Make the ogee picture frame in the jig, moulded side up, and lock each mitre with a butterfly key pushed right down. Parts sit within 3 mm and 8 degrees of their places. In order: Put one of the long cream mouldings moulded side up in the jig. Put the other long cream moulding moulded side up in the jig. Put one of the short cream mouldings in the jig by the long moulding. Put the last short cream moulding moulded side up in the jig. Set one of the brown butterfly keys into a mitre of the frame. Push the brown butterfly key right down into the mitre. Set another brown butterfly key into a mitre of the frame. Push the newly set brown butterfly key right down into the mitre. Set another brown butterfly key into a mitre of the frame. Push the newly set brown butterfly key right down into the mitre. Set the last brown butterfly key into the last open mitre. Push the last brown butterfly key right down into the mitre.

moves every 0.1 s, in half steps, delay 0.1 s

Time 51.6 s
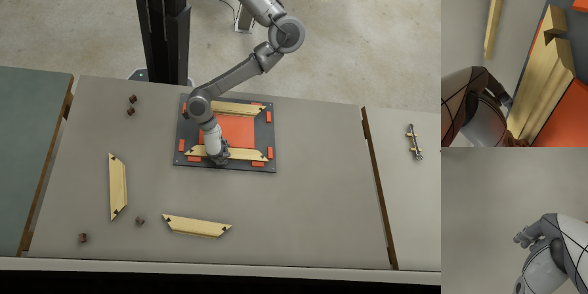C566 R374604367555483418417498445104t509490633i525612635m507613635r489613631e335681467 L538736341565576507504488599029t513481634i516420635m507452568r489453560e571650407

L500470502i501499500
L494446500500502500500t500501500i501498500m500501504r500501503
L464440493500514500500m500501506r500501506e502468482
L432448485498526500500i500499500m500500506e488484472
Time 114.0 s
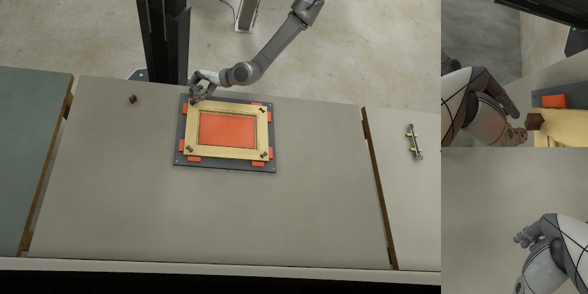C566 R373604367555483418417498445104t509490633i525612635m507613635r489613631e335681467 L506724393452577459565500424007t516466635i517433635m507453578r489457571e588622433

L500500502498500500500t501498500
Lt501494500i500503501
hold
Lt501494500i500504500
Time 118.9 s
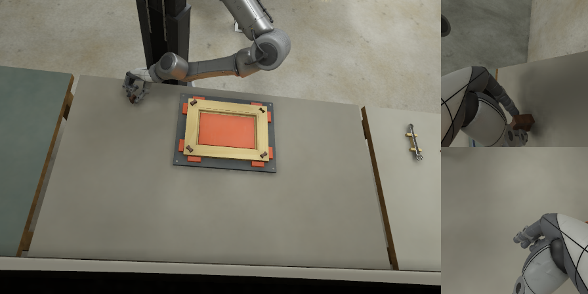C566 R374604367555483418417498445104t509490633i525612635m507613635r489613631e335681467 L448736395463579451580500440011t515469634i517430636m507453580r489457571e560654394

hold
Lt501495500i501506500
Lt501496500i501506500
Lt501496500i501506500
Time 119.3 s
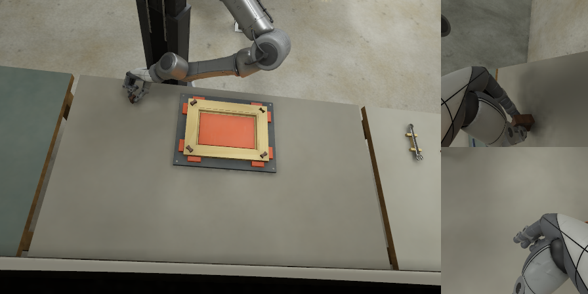C566 R374604367555483418417498445104t509490633i525612635m507613635r489613631e335681467 L448736395463579451580500440002t516463634i517437636m507453580r489457571e560654394

Lt501496500i501506500
Lt500498499i500504498
Lt500492497i501509496m500500498r500500498
Lt501487495i502514494m500500496r500500497
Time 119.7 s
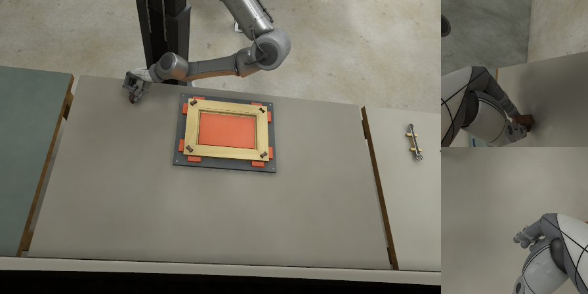C566 R374604367555483418417498445104t509490633i525612635m507613635r489613631e335681467 L448736395463579451580500440000t516462635i517440636m507453580r489457571e560654394

L498496502t501485495r500500497
L500478504t501486496m500500497r500500497
L500458504t501487496m500500497r500500497
L500446502t501487496i503514495m500500497r500500497
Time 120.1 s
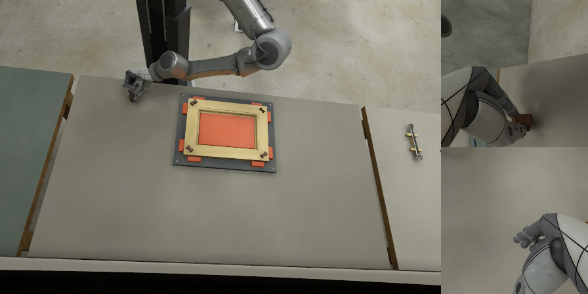C566 R374604367555483418417498445104t509490633i525612635m507613635r489613631e335681467 L448734395463579451580500440000t517460634i517441636m507453576r489457567e560653393

L498446502t501487496m500500497r500500497
L498464502t501487496m500500497r500499497
Lt501487495m500500497r500499497
Lt501488495i501514494m500500497r500499497
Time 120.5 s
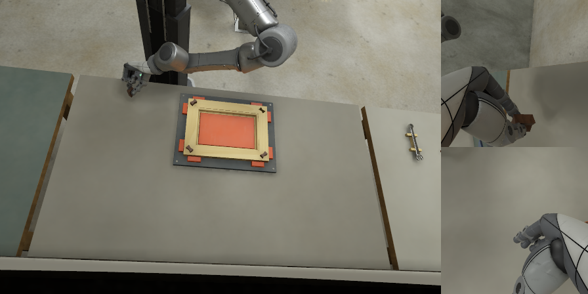C566 R374604367555483418417498445104t509490633i525612635m507613635r489613631e335681467 L448725395463579451580500440000t517460634i519441636m507452572r489456563e560645389

L500498502t501488496m500500497r500499498
L502496502t502485495i502517493m500499497
L518484502500494500500t503477491i504523489r500498499
L540472503500486500500t503476490
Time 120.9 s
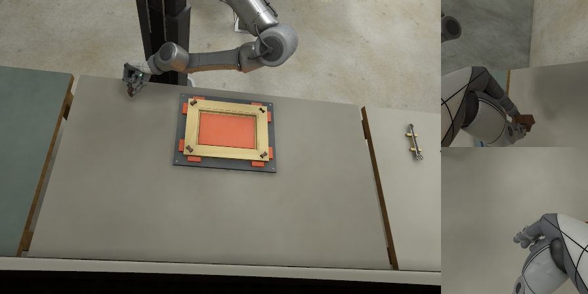C566 R374604367555483418417498445104t509490633i525612635m507613635r489613631e335681466 L448724395463579451580500441000t517461634i519441635m507452568r489455561e560644390

L572478501500476502500t503476490i504524488
L598490502500468502500t503476491i505524489
L610498502498464502500t503477491
L608500502498464504500t503476491e570468617
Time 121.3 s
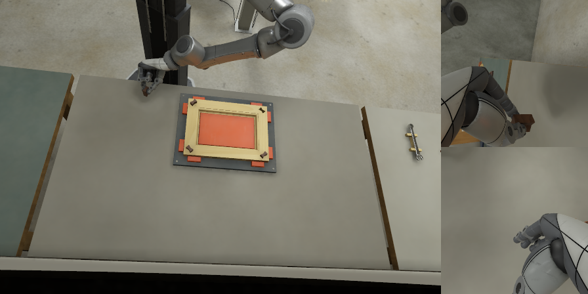C566 R374604367555483418417498445104t509490633i525612635m507613635r489613631e335681467 L465721395472579445590501457000t517460634i518441635m507451568r489453560e573638403

L606500500498464504500t503477490e560470623
L608502498500462502500t503477490e554476639
L614502498498460502500t503477490e544470635
L620500498498460500500t503477490e529444586
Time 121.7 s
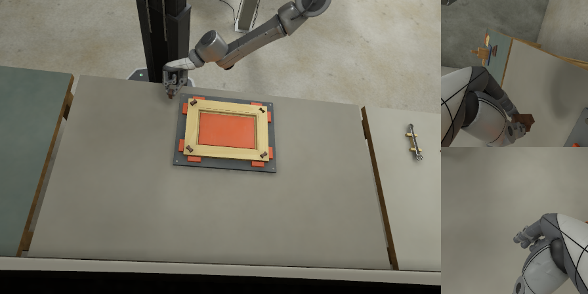C566 R374604367555483418417498445104t509490633i525612635m507613635r489613631e335681467 L488721394486579440598504482000t517460633i517441635m507451568r489453560e586632429

L618500498498462500500t502477491i505525488e515426534
L614500496498462502500t502477491
L614500496498462502500t502477491
L614500498496462502500t502477490
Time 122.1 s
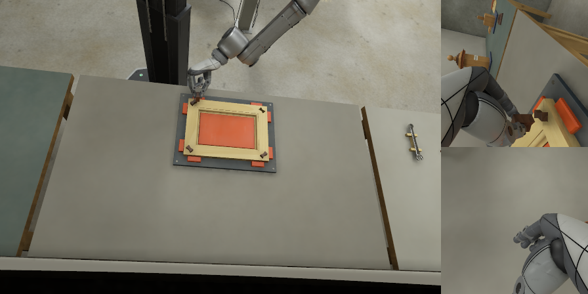C566 R374604367555483418417498445104t509490633i525612635m507613635r489613631e335681467 L512721393501578438599506508000t517460634i518441635m507451568r489453560e590618440

L614500500496462502500t502477490e498454496
L614500500496460500500t502477490e493456470
L614500496498460500500t502477491e487460454
L612500494498462500500t502477491e485470454
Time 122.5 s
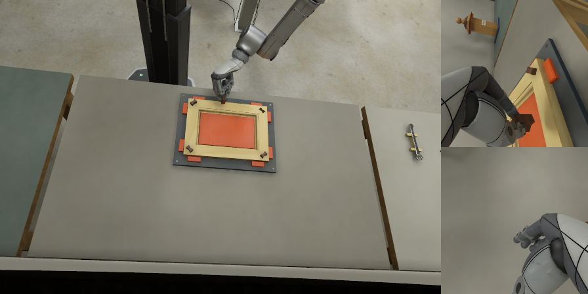C566 R374604367555483418417498445104t509490633i525612635m507613635r489613631e335681467 L536721392516578439594508535000t517460633i518441635m507451568r489453560e590606437

L608498496496462500500t502477491e485478454
L604498498496464498500t502477490e487488462
L594500500496468498500t502477490e490494472
L584500499496472498500t502477490e492498478
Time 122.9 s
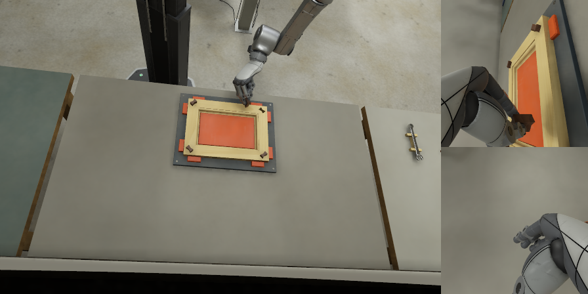C566 R374604367555483418417498445104t509490633i525612635m507613635r489613631e335681467 L559721391530577444582509557000t517460634i518441635m507451568r489453560e586601427

L570502499496476500500t502477491e496504488
L558506499498478500500t502477491e498508492
L540514501498484498500t502477491e502514498
L524520500498492498500t502477490e504522502
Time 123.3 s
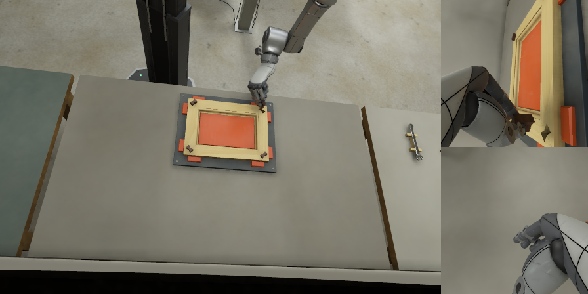C566 R374604367555483418417498445104t509490633i525612635m507613635r489613631e335681467 L573722391538577449572510569000t517460634i518441635m507451568r489453560e585601424

L510520502t502477490e504524504
L504514502500498498500t502477490e502518502
L500508504t502477491e502508502
Lt502477491e500502498
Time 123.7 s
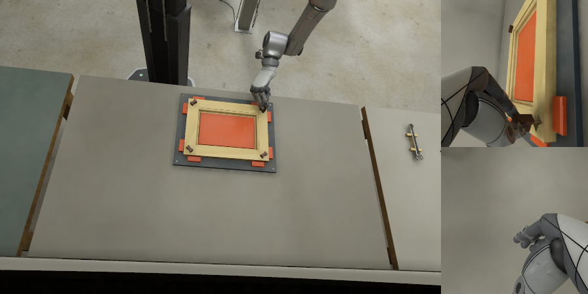C566 R374604367555483418417498445104t509490633i525612635m507613635r489613631e335681467 L575726391540576449570510571000t517460633i518441635m507451568r489453560e586605424

L498498502t502477491
Lt502477490
Lt502477490
L500502506504508498500t502477490
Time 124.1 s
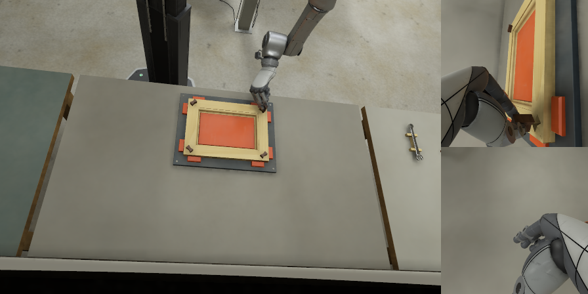C566 R374604367555483418417498445104t509490633i525612635m507613635r489613631e335681467 L575726390541576449570510571000t517460633i518441635m507451568r489453560e586606424

L500506508506514498500t502477491
L500508502506512498500t502477491
L500510498t502477491
L498510498t502477491
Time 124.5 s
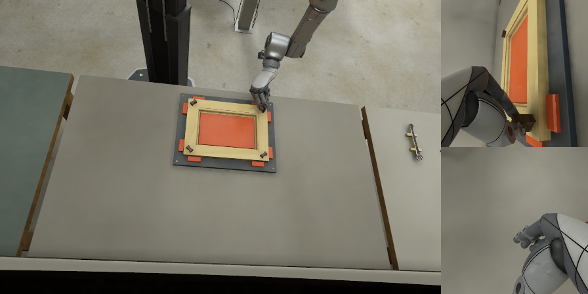C566 R374604367555483418417498445104t509490633i525612635m507613635r489613631e335681467 L575728391538577449575506566000t517460634i518441635m507451568r489453560e585605423

L498510502t502477490
Lt502477491
L502508502t502477491
Lt502477491
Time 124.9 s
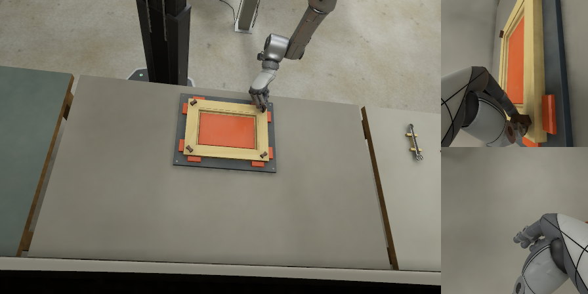C566 R373604367555483418417498445104t509490633i525612635m507613635r489613631e335681467 L575730391538578449575506566000t517460634i518441635m507451568r489453560e586607424

Lt502477490
Lt502477490
Lt502477490
L500500502498500500500t502477491
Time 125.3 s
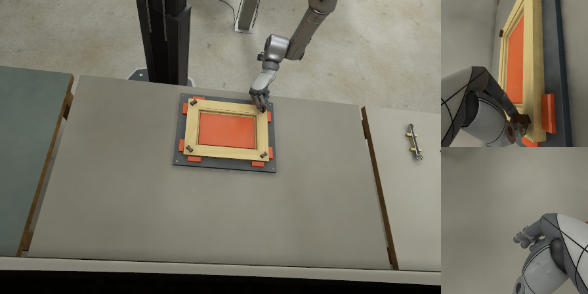C566 R374604367555483418417498445104t509490633i525612635m507613635r489613631e335681467 L575730391538578450575506566000t517460633i518441635m507451568r489453560e586607424

L500504502498502504500t502477491
L500506504498504504500t501487496i503514495
L500504504498502502500t500499500i500501500
Lt500501500i500499500
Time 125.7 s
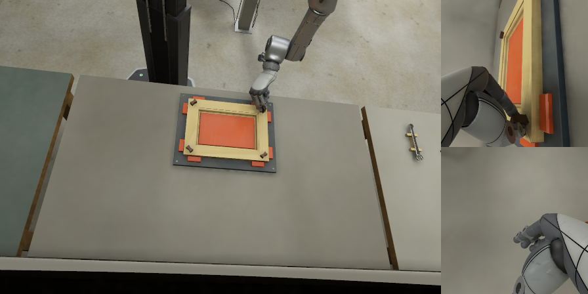C566 R374604367555483418417498445104t509490633i525612635m507613635r489613631e335681467 L575731391536578448576509565000t517460634i518441636m507451568r489453560e586609425

hold
Lt500501500i500500499
Lt500502500i500500499
Lt499505500i499497499
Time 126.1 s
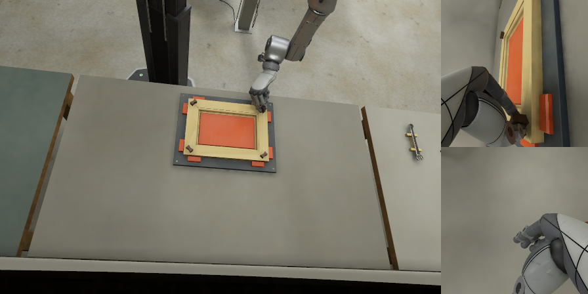C566 R373604367555483418417498445104t509490633i525612635m507613635r489613631e335681467 L575731391536577448576509565000t517461634i518439636m507451568r489453560e586609425

hold
Lt499506500i499497500
Li500499500
L500492502502500498500t499505500
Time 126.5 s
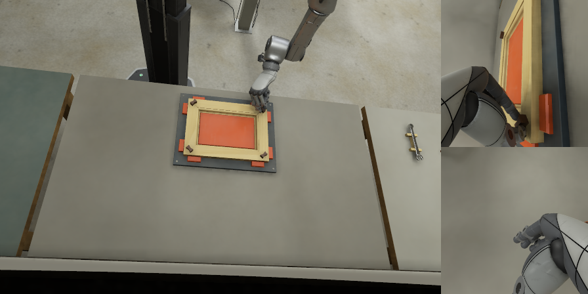C566 R374604367555483418417498445104t509490633i525612635m507613635r489613631e335681467 L575731391536577448576509565004t516464633i517436635m507451568r489453560e586609425

L498478502504500494500t499504501
L498466500506500492500t500501501i500498501m500501503r500501503
L496462502508500492500t500498501m500500505r500501506
L496468502506500492500m500501508
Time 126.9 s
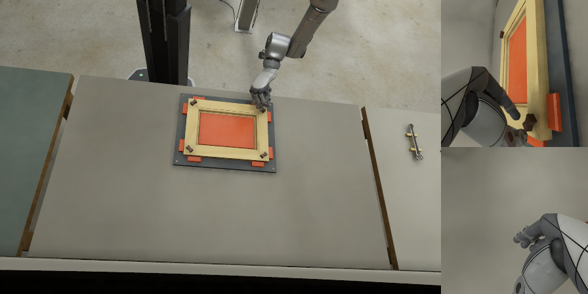C566 R374604367555483418417498445104t509490633i525612635m507613635r489613631e335681467 L575727391539578451576503565008t516468634i517435635m507452569r489454562e585604422

L500482502m500501507r500501506
Lm500499504r500502505
Lm500500502r500502504
Lt500498500i500504500m500500504r500501503
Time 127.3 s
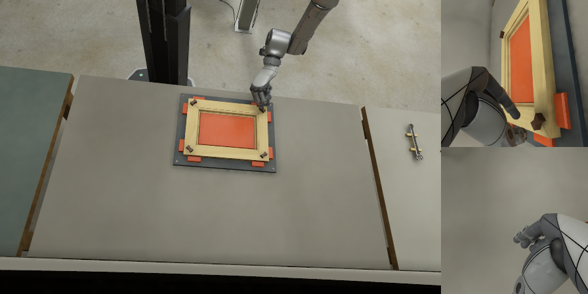C566 R374604367555483418417498445104t509490633i525612635m507613635r489613631e335681467 L575724391541578452576500565006t516466634i517434636m507452577r489456569e583599418

Lt500496500i500506500
Li500506500
Lt501496500i501507499
Lt501496500i501506499
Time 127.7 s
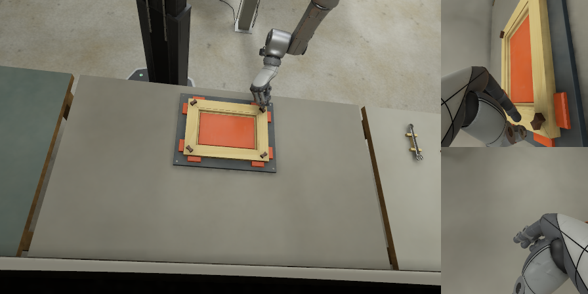C566 R374604367555483418417498445104t509490633i525612635m507613635r489613631e335681467 L575724391541578452576500565000t516462634i517439636m507453580r489456571e583599418

hold
Lt500496500
Lt501496500i500501500
L498502502
L498512502i500501500
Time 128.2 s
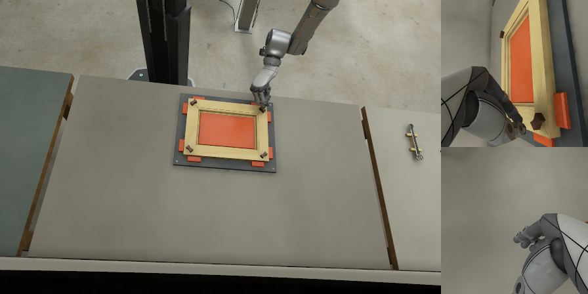C566 R374604367555483418417498445104t509490633i525612635m507613635r489613631e335681467 L575724391541578452576500565000t517458634i518444635m507453580r489456571e583599419

L498518502t500494498i501507498m500500499r500500499
L500520504t502485495i503515494m500500497r500500497
L500522504t502482493i504519492m500500496
L500522502t501491497i502509497r500500497
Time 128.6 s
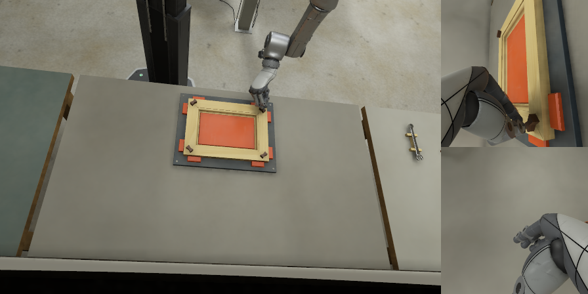C566 R374604367555483418417498445104t509490633i525612635m507613635r489613631e335681467 L575727391541578452576500565000t517456634i518445635m507453579r489456570e584603421

L498516502t501497499i501503499m500500497r500500497
L500512504t501489496i502511496m500500497r500500497
Lt501489496i501510496m500500497r500500497
Lt501490497i501509497m500500497r500499498
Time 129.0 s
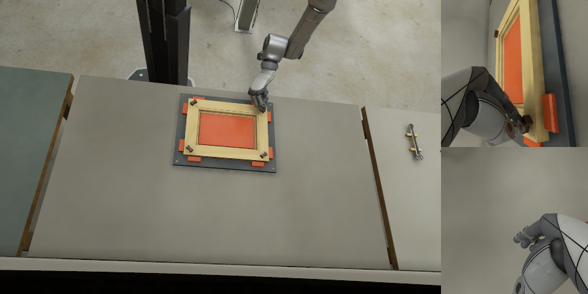C566 R373604368555483418417498445104t509490633i525612635m507613635r489613631e335681467 L574730390541577452576500565000t517458634i518445636m507453575r489456566e585605423

Lt501492498i501507498m500500499r500499500
L504500504t501492498m500500501
L508476504
L522450508t500495498i501504498m500500502r500500501
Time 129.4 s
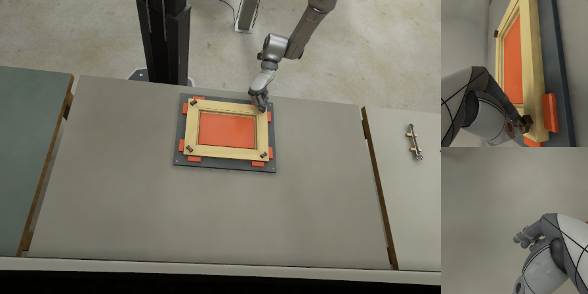C566 R373604367555483418417498445104t509490633i525612635m507613635r489613631e335681467 L575729391541577452576500565000t517457634i518445636m507453573r489455565e585605422

L546430515t498509500i499488501m500500503r500501503
L566426523t495526500i498473502m500500505r500501505
L580430527t495532500i498463500m500500505r500501505
L584440527t496526499i499471499m500500502
